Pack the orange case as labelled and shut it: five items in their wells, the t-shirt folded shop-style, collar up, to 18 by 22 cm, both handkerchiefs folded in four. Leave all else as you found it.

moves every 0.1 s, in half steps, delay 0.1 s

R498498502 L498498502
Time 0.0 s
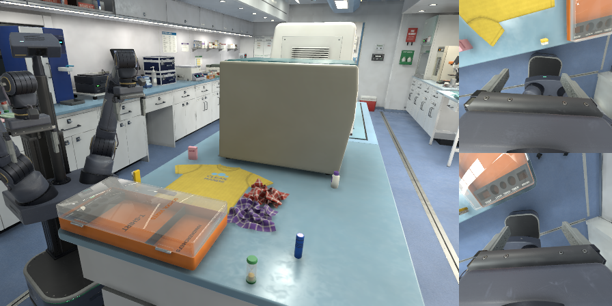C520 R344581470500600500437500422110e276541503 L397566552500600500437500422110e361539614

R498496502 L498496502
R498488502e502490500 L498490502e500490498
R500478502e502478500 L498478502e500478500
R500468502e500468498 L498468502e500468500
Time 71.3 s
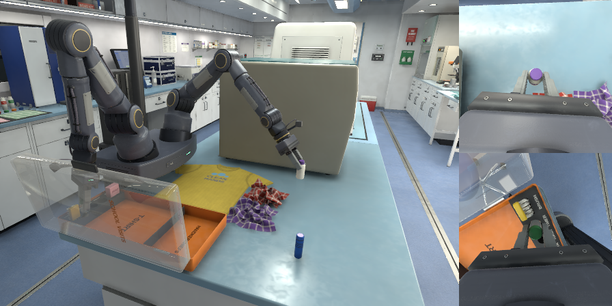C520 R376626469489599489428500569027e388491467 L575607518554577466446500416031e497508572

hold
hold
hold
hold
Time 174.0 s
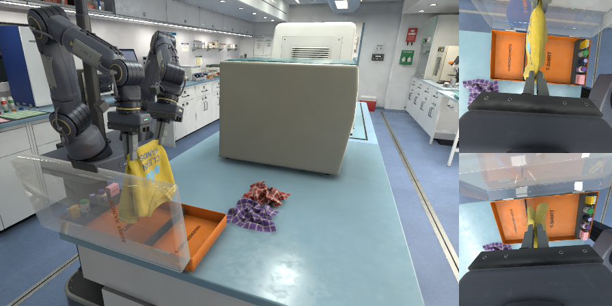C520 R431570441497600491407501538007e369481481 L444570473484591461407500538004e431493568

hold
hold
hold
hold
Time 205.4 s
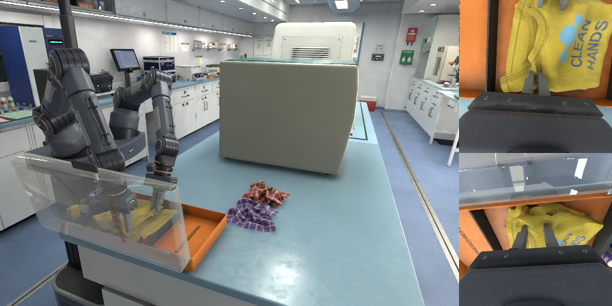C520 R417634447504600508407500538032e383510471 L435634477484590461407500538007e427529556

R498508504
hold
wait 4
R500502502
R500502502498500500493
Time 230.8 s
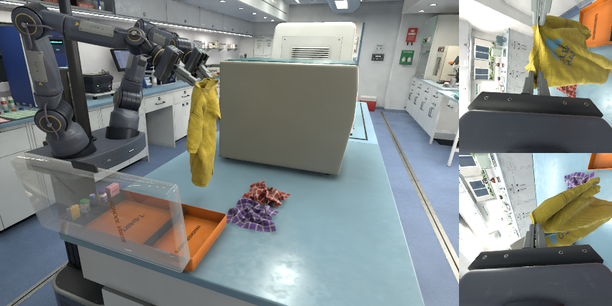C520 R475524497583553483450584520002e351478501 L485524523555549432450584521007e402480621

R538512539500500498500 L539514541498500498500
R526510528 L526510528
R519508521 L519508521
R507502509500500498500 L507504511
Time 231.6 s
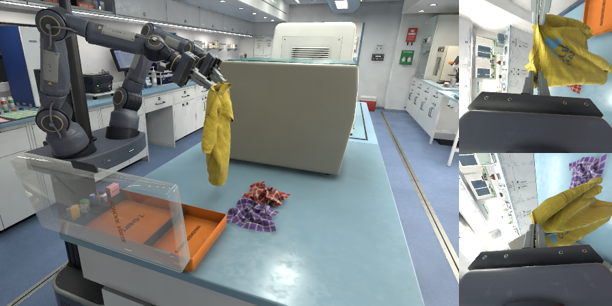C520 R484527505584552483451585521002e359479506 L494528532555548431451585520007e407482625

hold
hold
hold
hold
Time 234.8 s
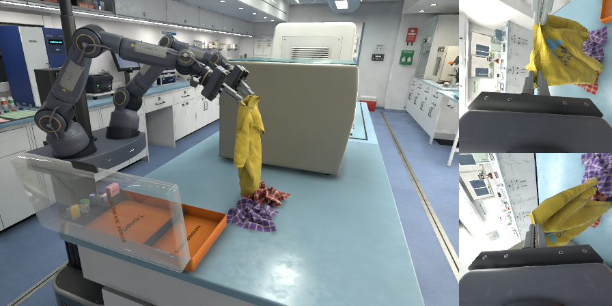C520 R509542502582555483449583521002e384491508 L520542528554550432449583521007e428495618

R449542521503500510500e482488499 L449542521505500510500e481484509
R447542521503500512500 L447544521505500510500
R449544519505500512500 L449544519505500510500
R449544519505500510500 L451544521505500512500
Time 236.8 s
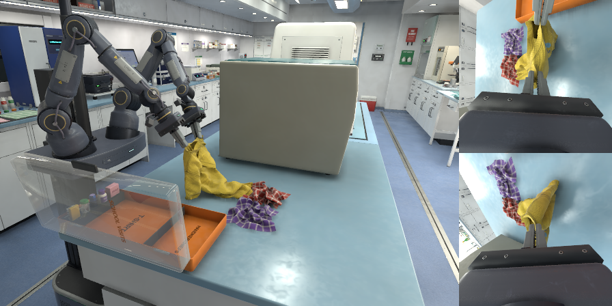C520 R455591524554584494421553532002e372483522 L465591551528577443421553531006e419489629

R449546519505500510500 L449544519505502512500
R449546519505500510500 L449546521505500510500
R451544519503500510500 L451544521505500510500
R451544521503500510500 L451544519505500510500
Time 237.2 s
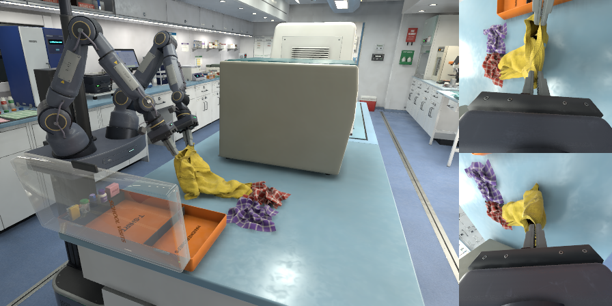C520 R444601529547588497417545534002e374484527 L455601555522581446417545534006e421491630

R449546521505500512500 L449546519505500510500
R449546519505500512500 L449546519503500510500
R449546519505500510500 L451546519503500510500
R451544519505500510500 L451544521505500510500
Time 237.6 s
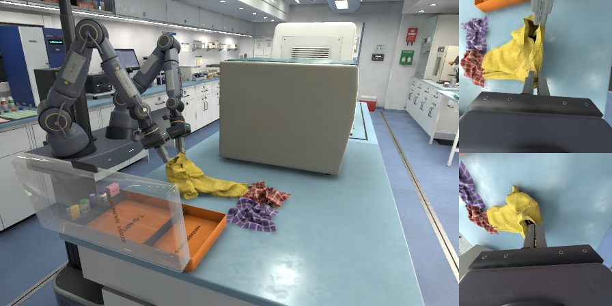C520 R434611533539592500414537535002e378487532 L444611559515584448414537535006e427496629

R451544519505500510500 L451544521505500510500
R449544519505500512500 L449544519505500510500
R449544521503500512500 L449544519505500512500
R451544519505500510500 L451544519505500512500e534540500
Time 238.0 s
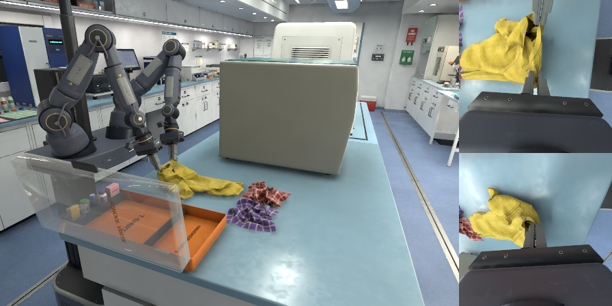C520 R423621537532595504411528536002e383491537 L433621563508587451411528536006e434502628

R453546517505500510500e534528506 L453544519505500510500
R459544513505500510500e538530500 L459544515503500510500
R469538510503500508500e534530504 L471538510503500508500
R478532507502500506500 L480532507504500506500
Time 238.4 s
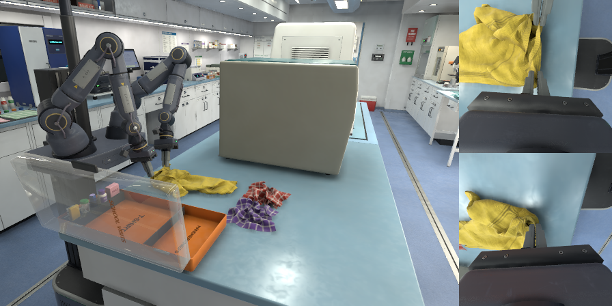C520 R414631541524597507409520537002e390498539 L425631567501589454409520536006e441512628

R486524505502500504500 L486524503
R492512501 L492510501
R496502500 L496502502
hold
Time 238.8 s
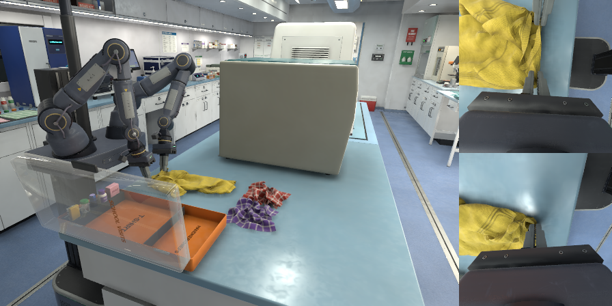C520 R412636542522597507409518538002e393500540 L423635568499589455409518537006e444515628

hold
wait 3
R500500500 L498500498
hold
R498500498
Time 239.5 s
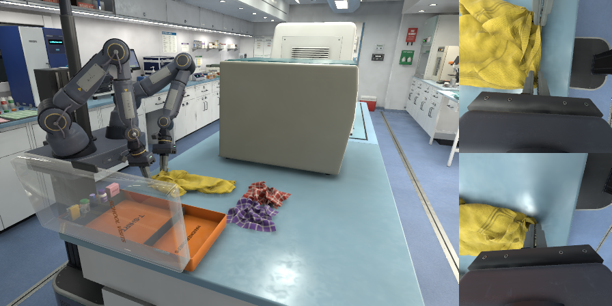C520 R412636542522597507409518538002e393501540 L423635568499589455409518537006e444515627

L498500500
hold
R498498500500500500518
hold
hold
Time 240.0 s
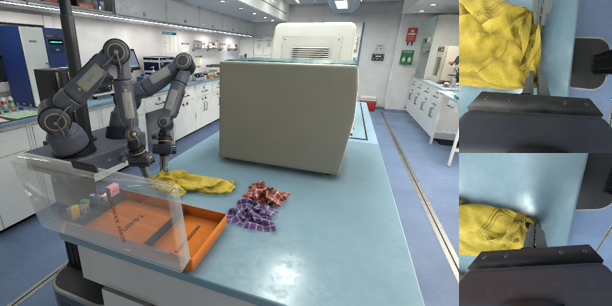C520 R412635542522597507409518538002e393500540 L423635568499589455409518537006e444515627

hold
hold
hold
R498500500500500500510
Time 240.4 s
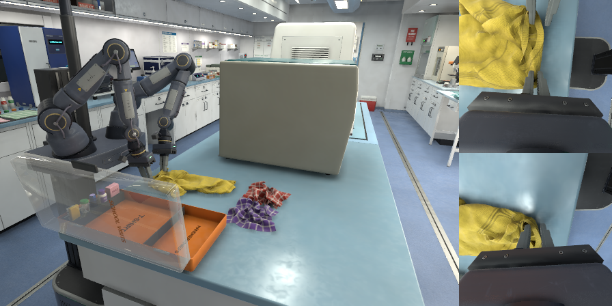C520 R412635542522597507409518538020e393500539 L423635568499589455409518537006e444515627

hold
R498496500
R494476500
R492454497500498500503
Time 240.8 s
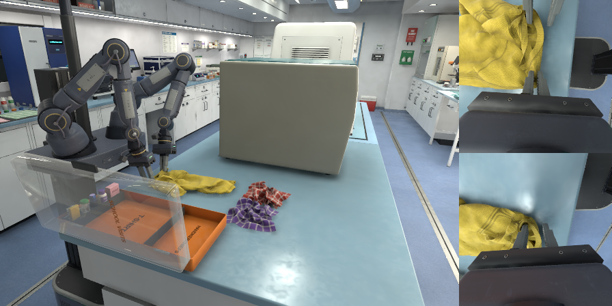C520 R412634542522597507409518538030e392499539 L423635568499589455409518537006e444515627

R492438493498492502500
R495436490496486504500
R499446486496478504500
R505460480494470506500
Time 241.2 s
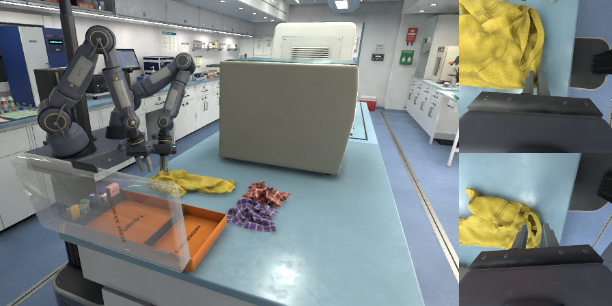C520 R411621540519598507405517527033e381488527 L423635568499589455409518537006e444515627

R514472475492468505500
R520476471492468505503e495498429
R522480469492466505500
R524482470492468505500
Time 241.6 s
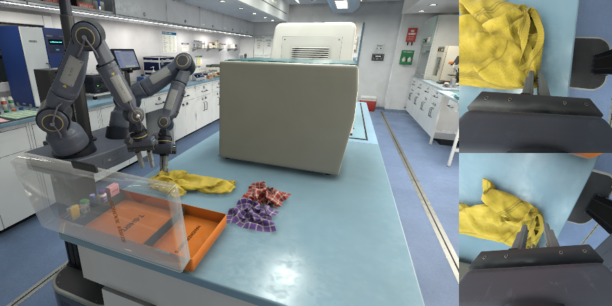C520 R416616534513599505401513502035e379487513 L423635568499589455409518537006e444515627

R526486472494468506500
R526492476494468506500
R526496478494468506500
R525498484496468504500
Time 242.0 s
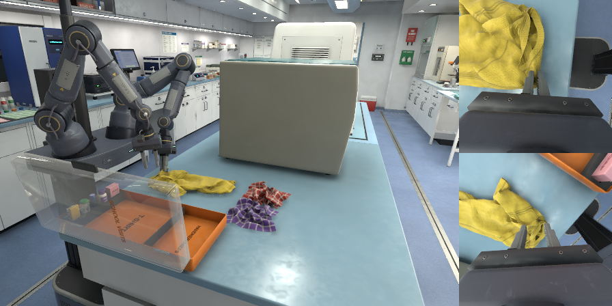C520 R422614528508600503403508477036e381489504 L423635568499589455409518537006e444515627

R525500484498466502500
R525500484498466502503
R525500484498466502500
R525500486498466504500
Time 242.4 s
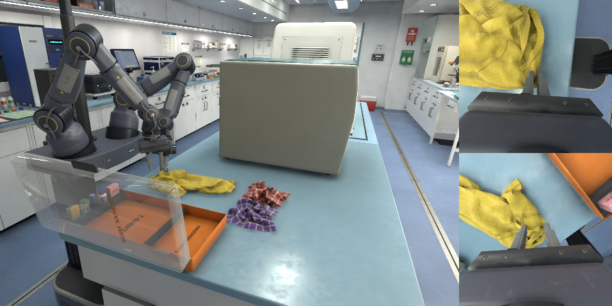C520 R428614525505600503412506453037e384493498 L423635568499589455409518537006e444515627

R527502486498466504500
R527504486498468502500
R527504484498466502500
R527504484498468502500
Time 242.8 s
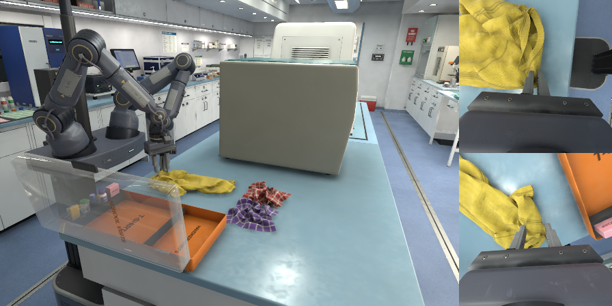C520 R434615522502600502427502432039e387498494 L423635568499589455409518537006e444515627

R525506488498470502500
R521506489498476502500
R514504493498482502500
R510502495498488500500
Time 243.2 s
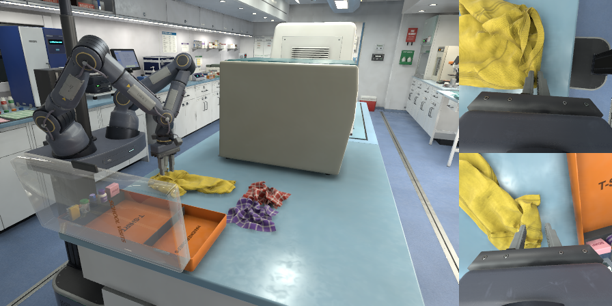C520 R439616519500600501441500419039e390502492 L423635568499589455409518537006e444515627

R504502496500492500500
R500500498500498500500
hold
hold
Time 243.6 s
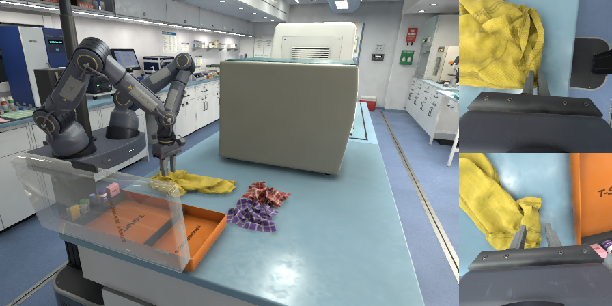C520 R440616519499600500444500417039e391503491 L423635568499589455409518537006e444515627

hold
R492536503500496498503e518520497
R486574507500494498500e536540504
R488590505500496500500e545550511
R494584504e545550513
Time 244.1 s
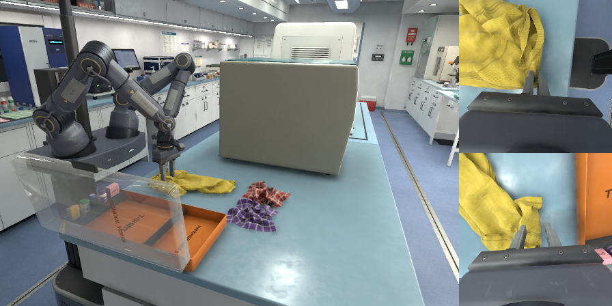C520 R438627520500600500446500416042e397510493 L423635568499589455409518537006e443515627

R498550500
R498516500500498498500
hold
R498498500500500500493
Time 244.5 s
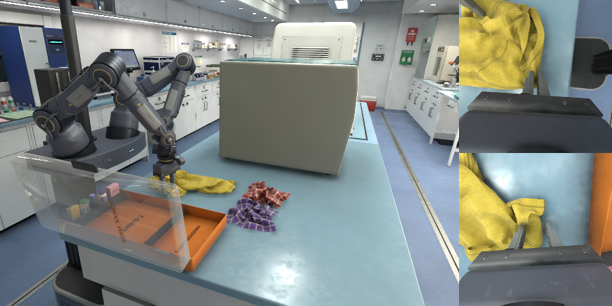C520 R438636520500600500447500415042e401513494 L423635568499589455409518537006e444515627

hold
hold
hold
hold
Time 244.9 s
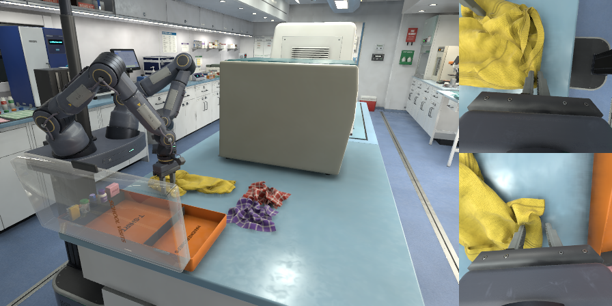C520 R438636520500600500447500415035e401513494 L423635568499589455409518537006e444515627

hold
R498498500500500500493
hold
hold
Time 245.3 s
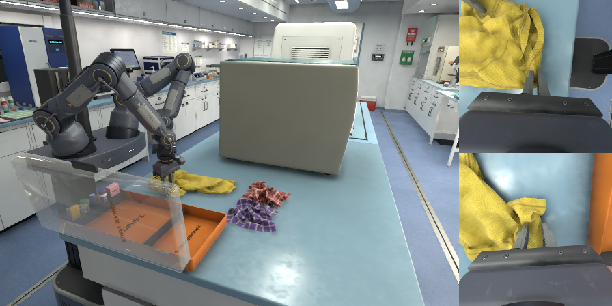C520 R438636520500600500447500415028e401513494 L423635568499589455409518537006e444515627

R498498500500500500490
R498498500500500500490
R498500500500500500503
hold
R498500500500500500495
R498498500
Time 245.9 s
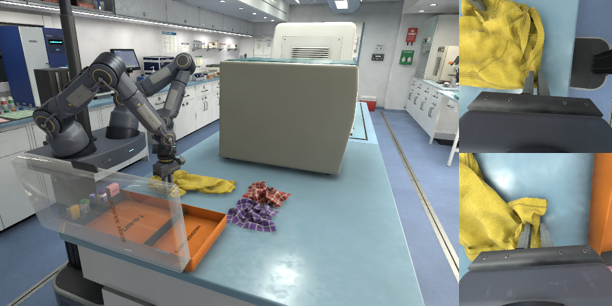C520 R438636520500600500447500415018e401514494 L423635568499589455409518537006e444515627

hold
hold
hold
hold
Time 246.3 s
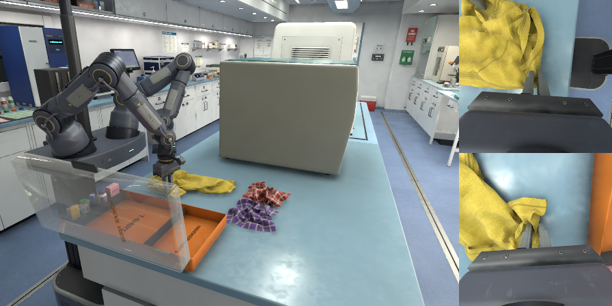C520 R438636520500600500447500415013e401513493 L423635568499589455409518537006e444515627

R498498500500500498495
hold
hold
R498500500
R498500500500500500495
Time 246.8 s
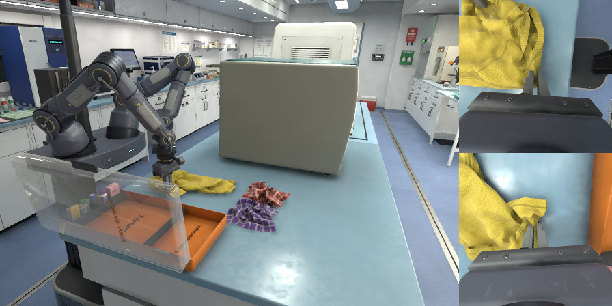C520 R438636520500600500447500415006e401513494 L423635568499589455409518537006e444515627

hold
hold
hold
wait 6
R488484495500508498500 L502486500502500504500
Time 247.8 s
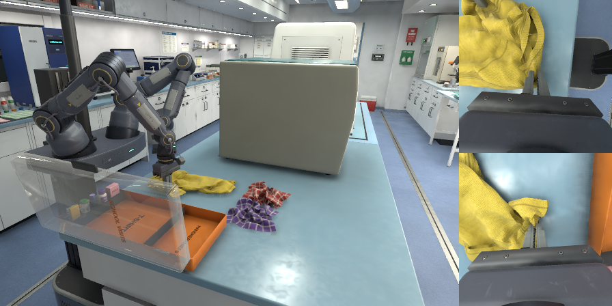C520 R438636520500600500447500415003e401513494 L423635568499589455409518537006e444515627

R477468490502516496500 L504472500504500506500
R467454486503524492500 L506458500503502508500
R463446482505530490500 L512448501503502512500
R471444482505530490500 L516444501503500508500
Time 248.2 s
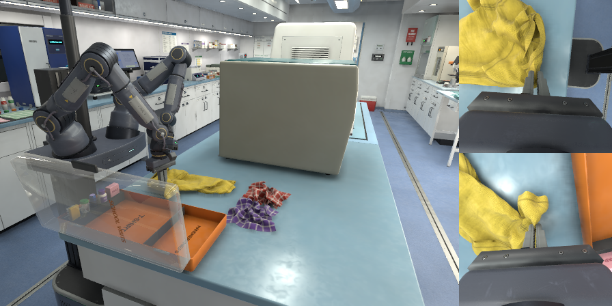C520 R432627517506600502433505426003e392503493 L425627568493590457408511538006e436504627

R481444479505532490500 L518444501502500504500
R487448479507532488500 L522444499498500498500
R489450481509530489500 L526442498497500492500
R491452481509530489500 L528442498495500488500
